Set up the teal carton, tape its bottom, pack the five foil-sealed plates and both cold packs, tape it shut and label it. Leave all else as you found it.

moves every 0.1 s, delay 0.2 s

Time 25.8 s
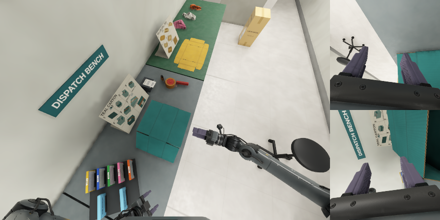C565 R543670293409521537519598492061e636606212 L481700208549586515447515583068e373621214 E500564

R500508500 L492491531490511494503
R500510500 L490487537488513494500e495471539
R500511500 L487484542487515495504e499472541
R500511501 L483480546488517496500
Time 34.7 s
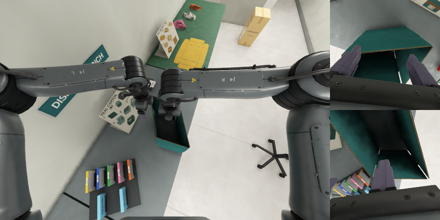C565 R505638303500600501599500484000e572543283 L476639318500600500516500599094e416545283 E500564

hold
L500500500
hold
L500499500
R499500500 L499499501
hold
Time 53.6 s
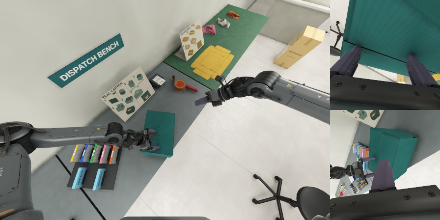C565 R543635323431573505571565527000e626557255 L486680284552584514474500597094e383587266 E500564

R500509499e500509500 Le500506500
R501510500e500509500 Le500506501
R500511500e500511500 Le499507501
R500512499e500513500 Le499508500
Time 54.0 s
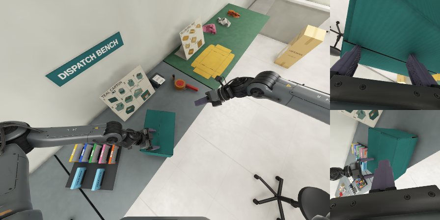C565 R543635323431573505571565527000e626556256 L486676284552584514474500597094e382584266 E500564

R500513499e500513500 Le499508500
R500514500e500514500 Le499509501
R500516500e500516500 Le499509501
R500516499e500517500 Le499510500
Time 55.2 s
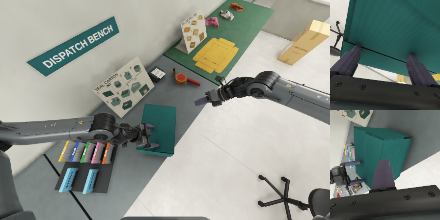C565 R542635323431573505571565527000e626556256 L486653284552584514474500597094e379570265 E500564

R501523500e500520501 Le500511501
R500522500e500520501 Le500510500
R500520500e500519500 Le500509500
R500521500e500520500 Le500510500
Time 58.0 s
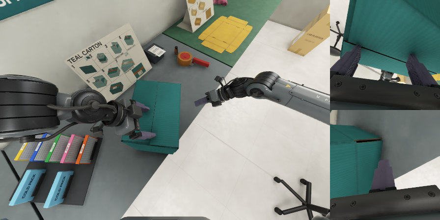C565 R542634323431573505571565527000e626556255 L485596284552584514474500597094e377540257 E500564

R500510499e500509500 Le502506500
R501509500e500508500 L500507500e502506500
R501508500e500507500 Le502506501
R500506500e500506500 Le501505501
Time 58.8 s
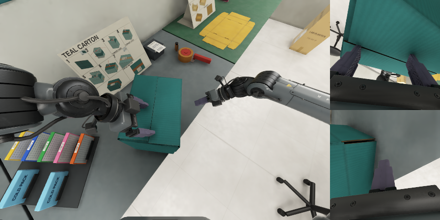C565 R542635323431573505571565527000e626557255 L486590284552584514474500597094e377538255 E500564

hold
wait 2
L502507499 B501501502
L505507499500501501500 B502502505
L507507498 B502503508
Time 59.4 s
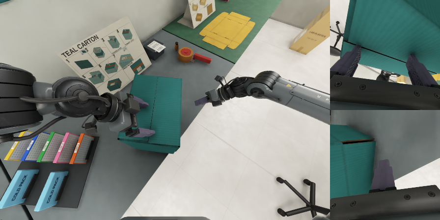C565 R543635323431573505571565527000e626557256 L486590284552584514474500597094e377538256 E500564

L509507498500502501500 B503503511
L511507497500502501500 B504504513
L513507496500503501500 B505504515
L515507496500503501500 B505505517
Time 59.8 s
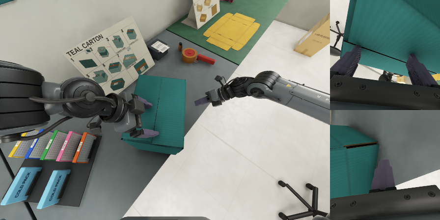C565 R543635323431573505571565527000e626557256 L490590283552584512477500597094e380537259 E500564

L517507495500504501500 B505506519
L517507495500504501500 B506506520
L518507494500504501500 B506506521
L519507493500504501500 B506506522
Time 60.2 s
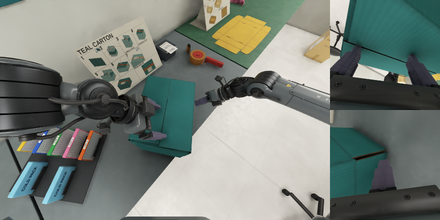C565 R543635323431573505571565527000e626557256 L498590280553584509483500599094e386535263 E500564

L520507492500504501500 B507507522
L520507492500504501500 B507507522
L519507492500505501500e520495510 B507507522
L519507491500505501500e519495509 B506506522
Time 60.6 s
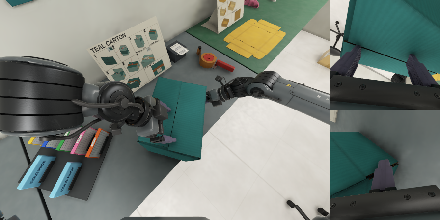C565 R543635323432573505571565527000e626557255 L506590277553584506489500599094e394534268 E500564

L519507492500505501500e519498510 B506506521
L519507492500505500500e519499510 B506506520
L517507492500505500500 B506506519
L515507493500504500500 B505505517
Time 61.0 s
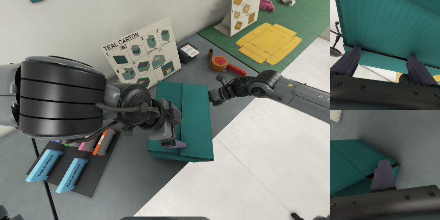C565 R544635324432573506571565527000e627557254 L515590273553585502496500600094e402531272 E500564

L513507494500504500500 B504504515
L512507494500504500500 B504504513
L510507494 B503503511
L508507495500504500500 B502502508
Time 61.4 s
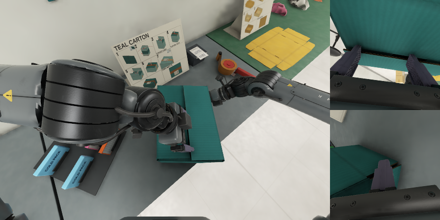C565 R544634323432573505571565527000e627557254 L520590271553585501499500600094e407530274 E500564

L506507496 B502502505
R496501498 L505507497
L504507498 B500500501
L505507497500505501500 B501500503
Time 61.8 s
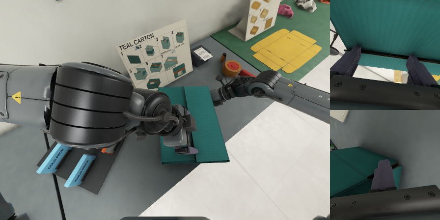C565 R544634323432573505571565527000e626557255 L521590270553585501499500600094e409529274 E500564

L507507495 B502501506
L508507494500506500500 B503502508
L509507493500507500500 B504502510
L510507491500508500500 B505502513
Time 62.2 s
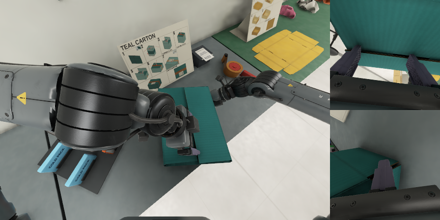C565 R544634323432573505571565527000e626557255 L523590269553585500500500600094e411529275 E500564

L512507490500508500500 B505503515
L513507488500508500500 B506503517
L513507486500508500500 B507503519
L514507486500508500500 B508504520
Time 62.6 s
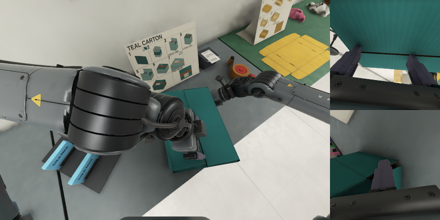C565 R543635323432573505571565527000e627557254 L529590264553585497506500600094e417529276 E500564

L515507486500508501500e518498503 B508504521
L514507486500507501500 B508504522
L514507485500507501500 B508504522
L514507484500507501500 B508505522
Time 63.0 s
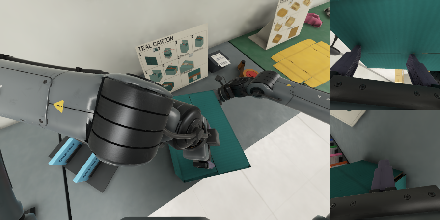C565 R543634323431573505571565527000e627557254 L535590259553584493514500599094e424527277 E500564

L514507484500507500500 B508505523
L512507484500506501500 B508504522
L511507485500506501500 B508504521
L511507486500506501500 B507504520
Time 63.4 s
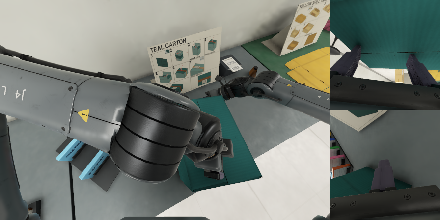C565 R542634323431573505571565527000e626557255 L541590253553584489520500598094e431526278 E500564

L510507487501505501500 B506503519
L508507487501505501500 B506503517
L508507488500505501500 B506503515
L506507490500504501500 B505503513
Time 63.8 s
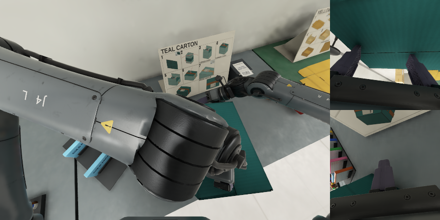C565 R542634323431573505571565527000e626557255 L545590247552584486526500597094e437526278 E500564

L505507492501503501500 B504502511
L503507493501503501500 B503501509
L502507495 B502501506
B501501504
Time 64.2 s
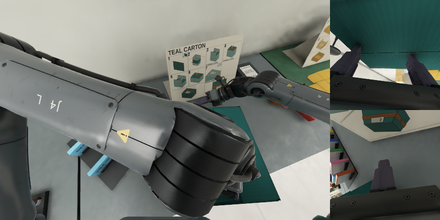C565 R542634323431573505571565527000e626557255 L548590244552584484530500595094e440526278 E500564

hold
hold
hold
R526502498504499495510 L500500499500500500500
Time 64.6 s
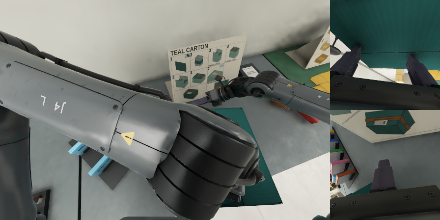C565 R543634323431573505571565527000e626557255 L549590243552584483531500595094e441526278 E500564

R552503497508498489511
R562502497508498488500
R562501497507499488516e517499474 L500503500
R561501499506499489500
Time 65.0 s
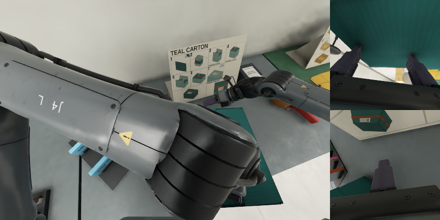C565 R561635322441580511578553534003e632555248 L549589243552584483530500595094e441526278 E500564

R560500499505499490505e511504480
R561498501503500490500e509505484
R560496501502501491505e506500487
R560496502501501492500e504498491
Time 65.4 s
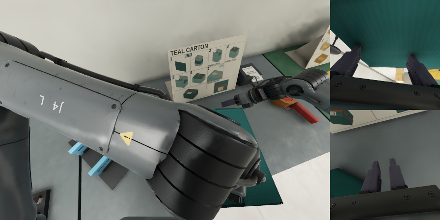C565 R591634322455588517585536538026e637557238 L549589243552584483530500595094e441526278 E500564

R560495503500501493505e503501495
R560494503500501494500e500499500
R560495503499501494505
R560494504500501493500
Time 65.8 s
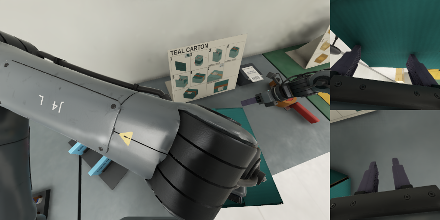C565 R615632323463591519588528537031e638556235 L549589243552584483530500595094e441526278 E500564

R559495504500501493505
R559495503501501493500
R560495503503500493506
R561497503504499492500
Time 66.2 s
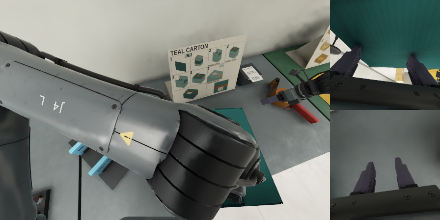C565 R641630324472594520591519536041e636554240 L549589243552584483530500595094e441526278 E500564

R561498502505499492505
R560499502508498491500
R561500501510497490506e497510509
R561501500511497489500e497515509
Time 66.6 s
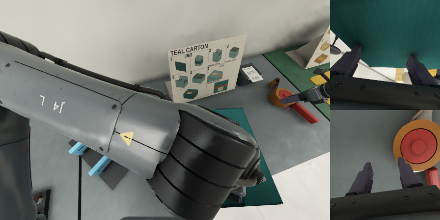C565 R668628324483595527592505539052e632554247 L549589243552584483530500595094e441526278 E500564

R557501500511497489500
R535501500508498493500 L499504500
R512501501 L499505500
hold
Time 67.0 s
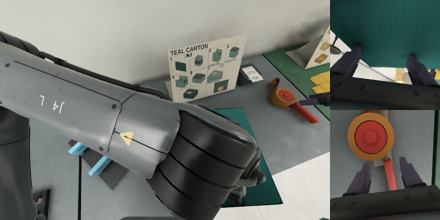C565 R690628323494591540590487542058e631560249 L549589243552584483530500595094e441526278 E500564

hold
hold
R500500500
hold
R500503500
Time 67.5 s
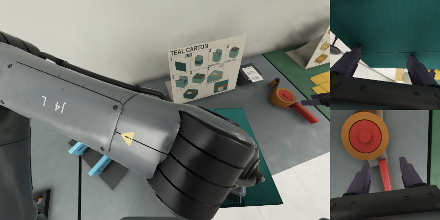C565 R691628324495591541590486542058e631560249 L549589243552584483530500595094e441526278 E500564

R500517499500498500500
R500530499500496500491
R500535499500497500500
R500532499
R500525499
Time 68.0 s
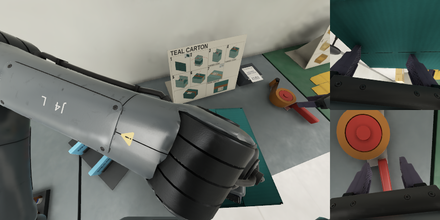C565 R691639324493591541588486546058e631566250 L549589243552584483530500595094e441526278 E500564

R500517500500500500460
R500509500500500500460
R500502500500500500465
R500501499
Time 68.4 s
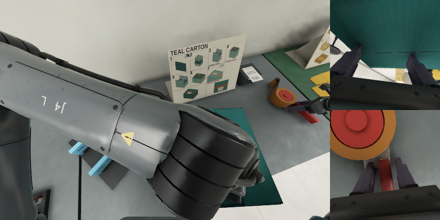C565 R691647324493591541588487546028e631570250 L549590243552584483530500595094e441526278 E500564

R501501499
R501497499
R501491499
R501483500
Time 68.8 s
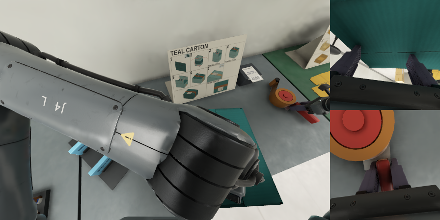C565 R691646324492591540588487546027e631570250 L549589243552584483530500595094e441526278 E500564

R500475501
R500466501
R500462500
R500474500
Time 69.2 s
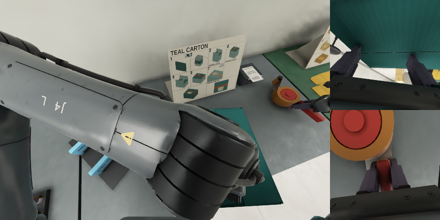C565 R691636324494592540588486546026e631564250 L549589243552584483530500595094e441526278 E500564

hold
hold
hold
hold
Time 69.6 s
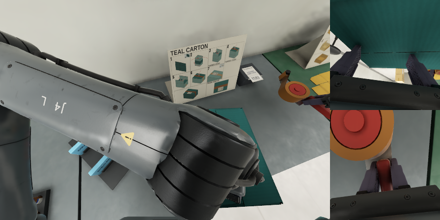C565 R691630323493592540588486546026e630562251 L549589243552584483530500595094e441526278 E500564

hold
R500499501
hold
R500499500501500501500
R501499500
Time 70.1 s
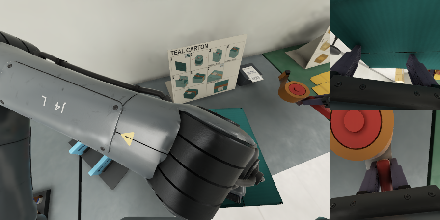C565 R691630324493591540588486546026e630562251 L549590243552584483530500595094e441526278 E500564

hold
hold
L499503502
L497503504 B498499498
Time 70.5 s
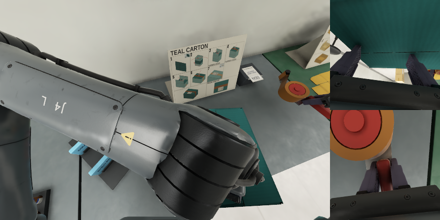C565 R691630324493591540588486546026e630562251 L549589243552584483530500595094e441526278 E500564

L495503507500499501500 B496498495
L494503509500498501500 B495498492
L492503512500497501500 B493497489
L490503514500497500500 B491496487
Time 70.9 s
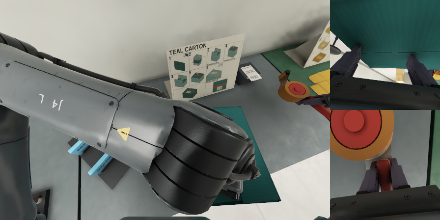C565 R691630324493591540588486546026e630562252 L547589246552584484529500596094e438527278 E500564

L489503516500497500500 B490495485
L487503518500496501500 B489495483
L486503519501496501500 B488495482
L484503520501496501500 B487494481
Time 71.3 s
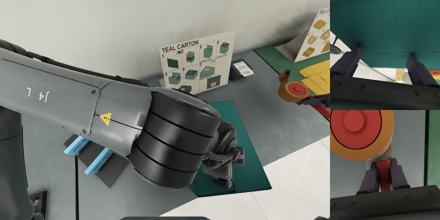C565 R691630324493591540588486546026e630562251 L543589252553583486525500597094e433528279 E500564

L483503521500495501500e480501498 B486494480
L482503521500495501500 B486494479
L482503521500495501500 B486494478
L482503521500495501500 B486494478
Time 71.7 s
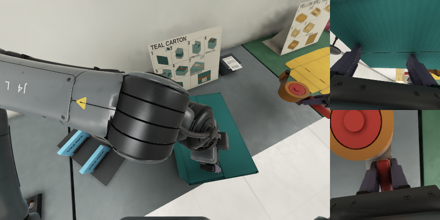C565 R691630324493591540588486546026e629562253 L535589261554584490518500598094e423529278 E500564

L482503520500495500500 B486494479
L482503519500495500500 B487494481
L483503517500496501500 B488494482
L484503516500496501500 B489495483
